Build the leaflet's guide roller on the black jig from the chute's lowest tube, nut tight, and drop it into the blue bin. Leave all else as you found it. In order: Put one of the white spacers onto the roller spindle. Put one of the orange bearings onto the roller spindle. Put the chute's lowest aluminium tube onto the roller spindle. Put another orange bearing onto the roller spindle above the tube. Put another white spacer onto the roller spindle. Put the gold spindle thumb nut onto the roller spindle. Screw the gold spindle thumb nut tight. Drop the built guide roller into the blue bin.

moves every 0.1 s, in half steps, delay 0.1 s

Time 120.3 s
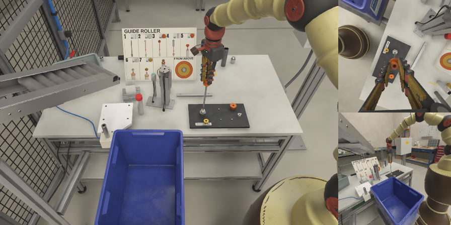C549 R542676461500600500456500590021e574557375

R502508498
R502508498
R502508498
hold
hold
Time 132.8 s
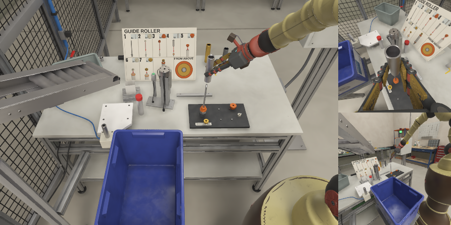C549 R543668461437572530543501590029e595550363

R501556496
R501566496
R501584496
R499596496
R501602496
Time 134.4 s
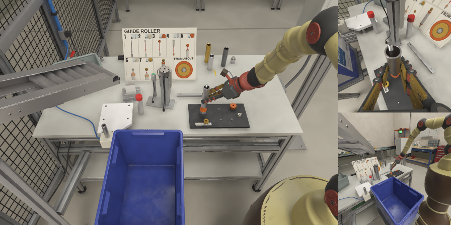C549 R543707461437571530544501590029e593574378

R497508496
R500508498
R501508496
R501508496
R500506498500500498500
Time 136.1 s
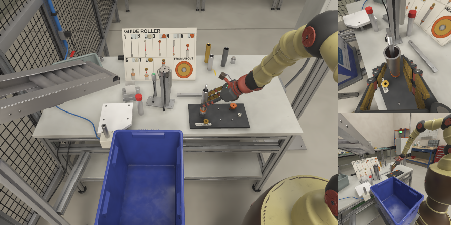C549 R543711460437572530544501590048e593576379

R562484483500502500500
R581492490498506498500
R591510509497510496500
R591524531497514494500
R590538541497516492500
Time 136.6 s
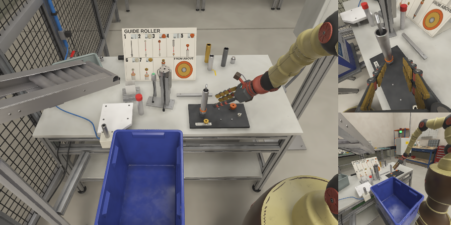C549 R563712461441574533549501587048e602575379

R589540545496516490500
R584536542496516490500
R575530536497516492500
R559522526499512494500
R542514517499508496500
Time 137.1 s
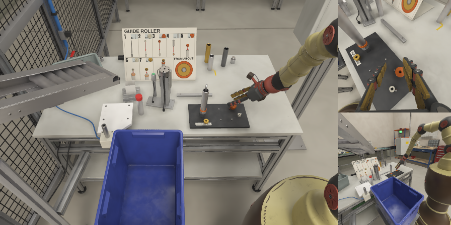C549 R583722471449578537560501580048e610582386

R520504509
R506500501500504498500
hold
hold
R500496498
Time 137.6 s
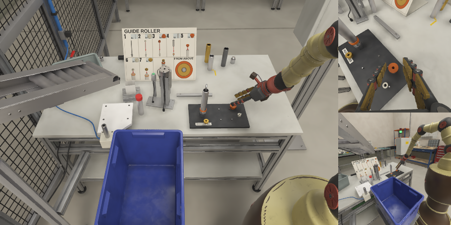C549 R586723472451579538562501579048e611583387

R497502496
R495514493
R494524491
R495526493
R497522494
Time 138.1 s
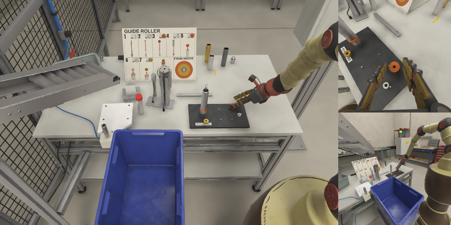C549 R585727472451579538562500579048e611586388

R499522494
R499514496
hold
hold
hold
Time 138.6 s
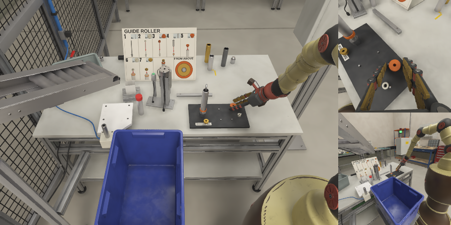C549 R585731471451579538562500578048e611589388

R500498498500500500460
R500498498500500500460
R500498498500500500460
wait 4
R497498496500498500460
R497498496500498500465
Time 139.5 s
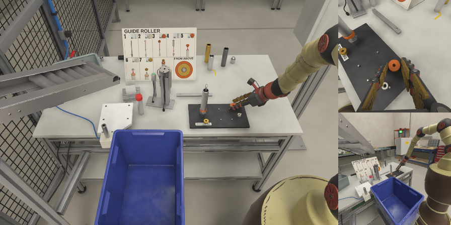C549 R585731471452579538562500578033e611589389

R499498496500500500500
hold
hold
hold
hold
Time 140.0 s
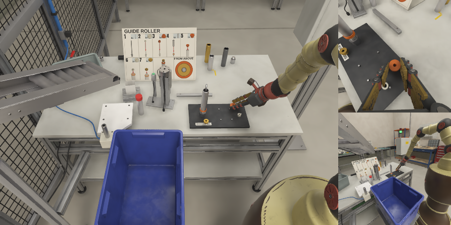C549 R585731471451579538562500579032e611589389

R499478496e497492494
R497454496e495476485
R483424493502494500500
R465408484500486500500
R450400478500478500500
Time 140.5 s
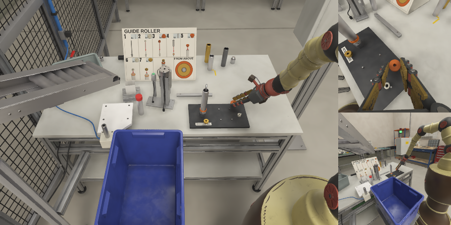C549 R583721470451579537560500580032e609580383

R441400476498476500500
R437400474498474500500
R437398474498474502500
R436396472500474502500
R436398472500474502500
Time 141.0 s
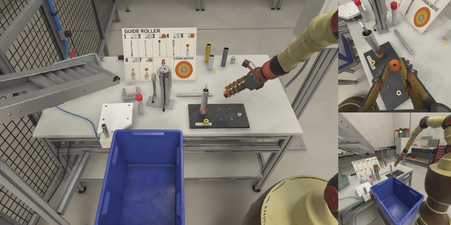C549 R568697465445579527543500590032e603563375

R439402474500474500500
R445412475498476500500
R456430481498482502500
R469450485498486502500
R484472491
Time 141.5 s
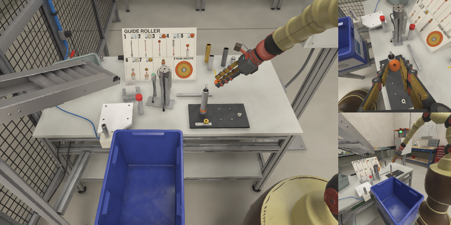C549 R555676459441579516526500597032e598553369

hold
hold
hold
R498496498
R491498497
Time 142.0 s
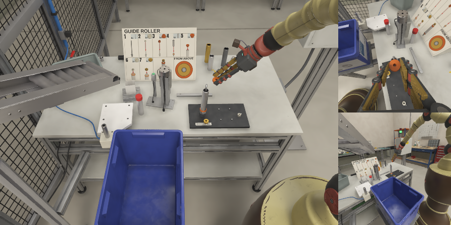C549 R554674459440579514524500597032e598553369

R487498498
R487500498
R488498500
R488498500
R488498500
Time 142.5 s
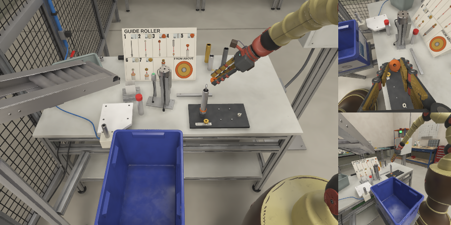C549 R551675459440579514524500597032e597553370

R489498498
R489498498
R487498498
R487498498
R488498500
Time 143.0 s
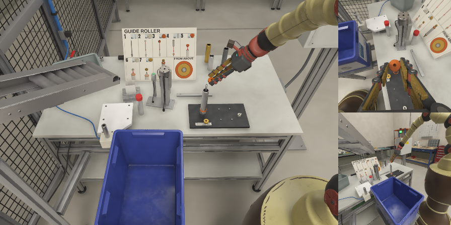C549 R548675459440579514524500597032e595554370

R488498500
R488498500
R487498498
R487498498
R489502498
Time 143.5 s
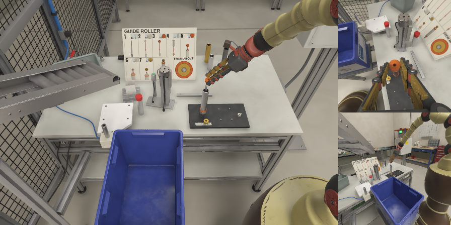C549 R545676460440579514524500597032e594554371

R493504497
R497508496
R499508496
R499508496
R500508498
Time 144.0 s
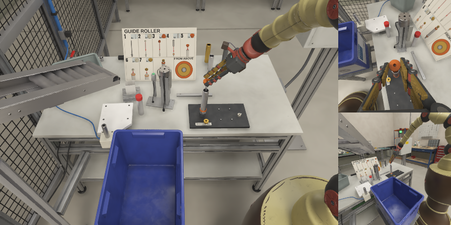C549 R544678460440579514524500597032e593556372

R500508498
R499510496
R499508496
R499508496
R500508498
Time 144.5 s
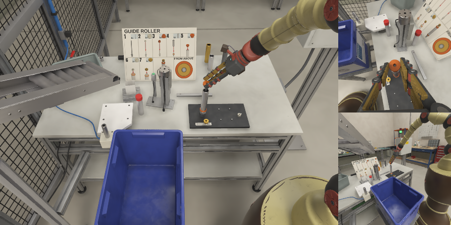C549 R544681460440579514523500597032e593557373

R500510498
R500508498
R499508496
R499508496
R499508496
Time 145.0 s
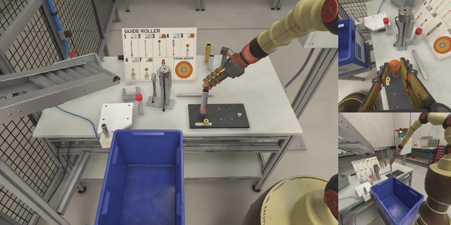C549 R544684460440579514524500597032e593559374

R500508498
R500508498
R500508498
R499508496
R499508496
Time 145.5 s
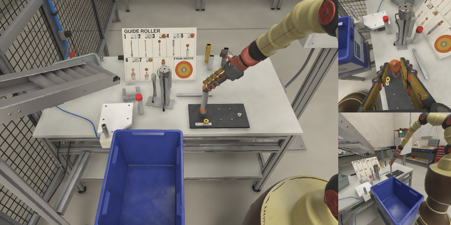C549 R544687460440579514524500597032e593561376

R499508496
R502506498500500500518
hold
hold
R499496496
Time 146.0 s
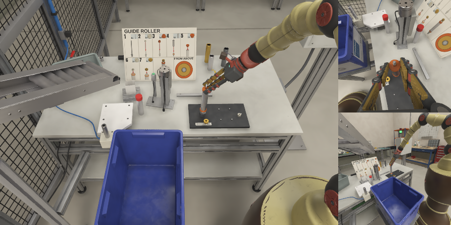C549 R544689460440579514524501597032e593562376

hold
hold
hold
hold
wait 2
R515490493
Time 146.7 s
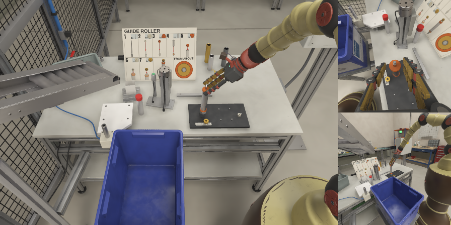C549 R544689460440579514524500597050e593562376

R535486490502498498481
R563492487503492493500
R581508486504482485500
R586538491504468475500
R579566498506456464500
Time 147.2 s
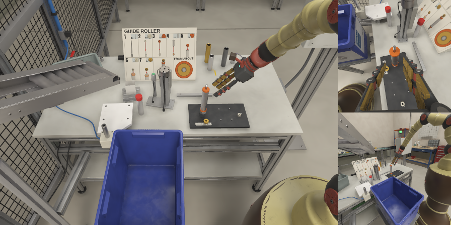C549 R559691458446584510512496599047e598561377

R574584503507450458500
R572586504509448456500
R573584501511448458500
R573580501511448458500
R569576500509452460500
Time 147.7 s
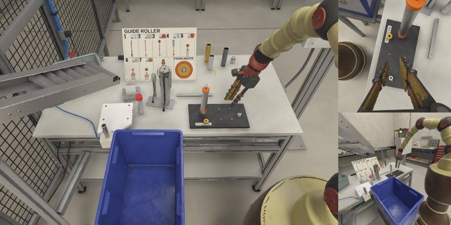C549 R578713459477597498467494594031e597571387

R561570502508456462500
R547554502507464470500
R533536500506474479500
R518516501504486487500
R506504497503496493500
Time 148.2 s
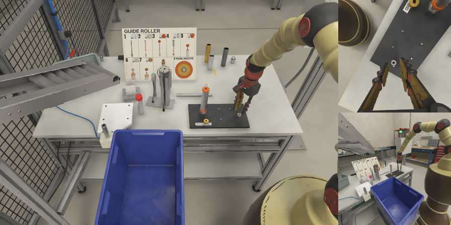C549 R589725460499600499442500581031e594578391

R500498498
hold
hold
R497508496
R497518496
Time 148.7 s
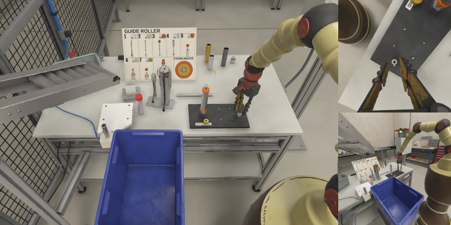C549 R589726460500600500442500581031e594578391

R497524494
R499520496
R499518496
R499516496
R500508498
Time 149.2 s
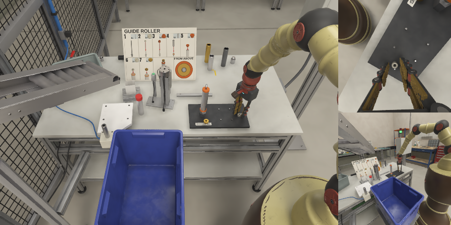C549 R589732459500600500442500581031e593583393

hold
hold
R500494498500500500469
R500496498
hold
hold
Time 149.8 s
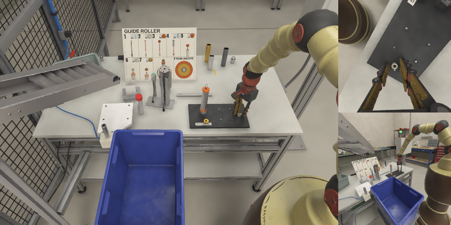C549 R589733460500600500442500581031e593583393

hold
hold
hold
hold
hold
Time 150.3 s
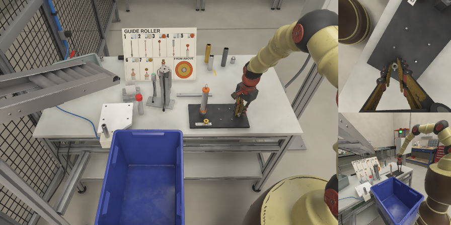C549 R589733460500600500442500581016e593583393

hold
hold
hold
R500474498
R498450498500498500500
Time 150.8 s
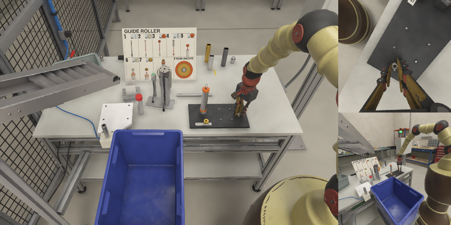C549 R589733459500600500442500581015e593582393

R484418501500486500500
R467402500500472500500
R454388504500460500500
R448388503498454500500
R444386506498452500500
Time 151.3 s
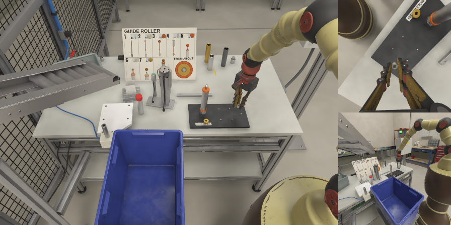C549 R582711460500600501427500568015e590567384

R444388504498452500500
R440388504498450500500
R434394503498448502500
R418408506500446502500
R404428507500446500500
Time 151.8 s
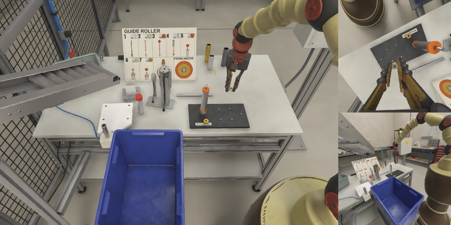C549 R567684462500600500405500531015e584556376

R394454508500448500500
R394474508498454500500
R414490505498464502500
R440492504500476502500
R471496499500488502500
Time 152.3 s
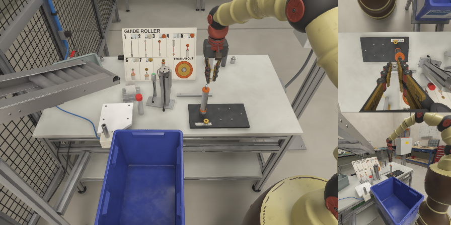C549 R543676464501600499400501492015e573559377

hold
hold
hold
hold
hold
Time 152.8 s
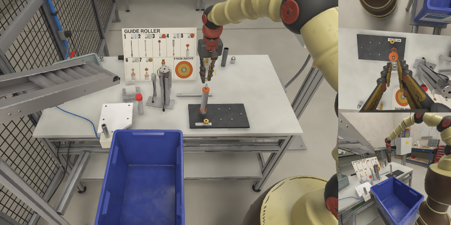C549 R540676464500600499401500489015e573559377

hold
R503498495
R505500491
R506502489
R504502489
R504502489
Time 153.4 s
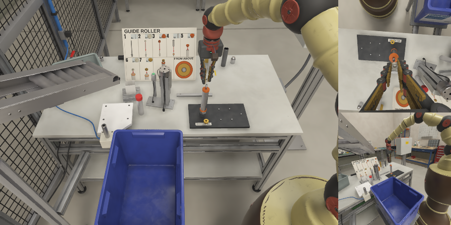C549 R541677463500600499401500489015e573558377

R504504489
R505504491
R503506493
R501506496
R501508496
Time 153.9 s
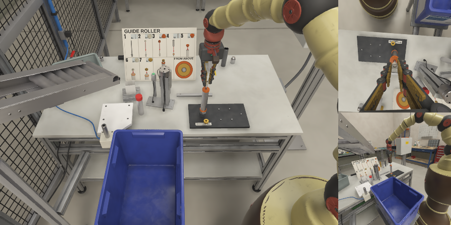C549 R542679462500600499401500489015e573558376

R502508498
R502508498
R502508498
R500508498
R500508498
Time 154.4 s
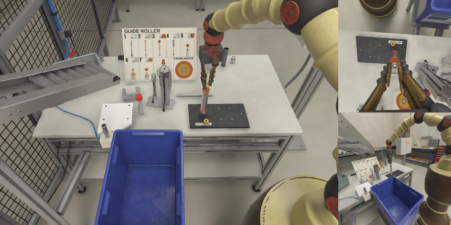C549 R542682461500600499401500489015e573560377

R500508498
R502508498
R502510498
R502508498
R502508498502500500519
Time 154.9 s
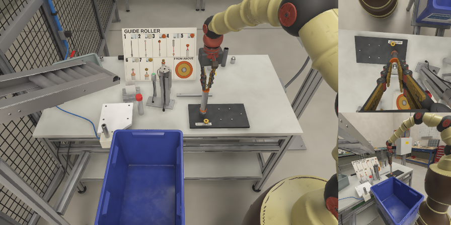C549 R542685462500600499401500489015e573561378

hold
hold
hold
hold
hold
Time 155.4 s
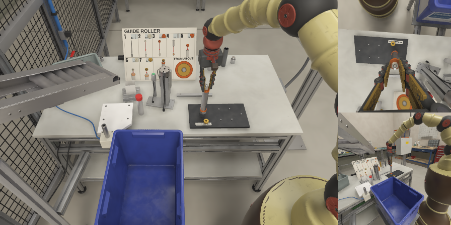C549 R542686462500600500401500489032e572561378

hold
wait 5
R504492479
R507490460500498502505
R510502443505488503500
R512524439509476507500
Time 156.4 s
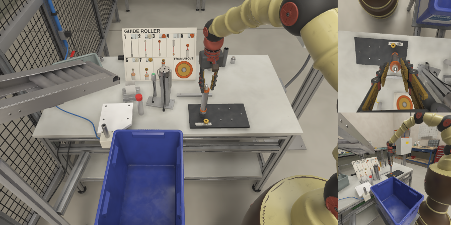C549 R542685457499600501401500488034e574557373

R513564455514460508500
R513590480518448511500
R511608494520442513500
R510608496522442512500
R511598496520444513500
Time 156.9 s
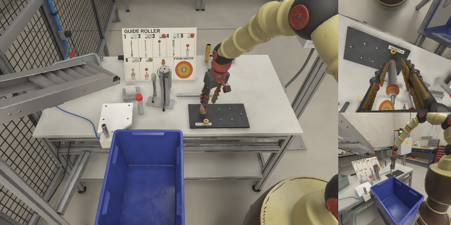C549 R544705450489599512414496450039e576562374

R511588494520450511500
R510568496516460509500
R505548495511472506500
R502522500507484505500
hold
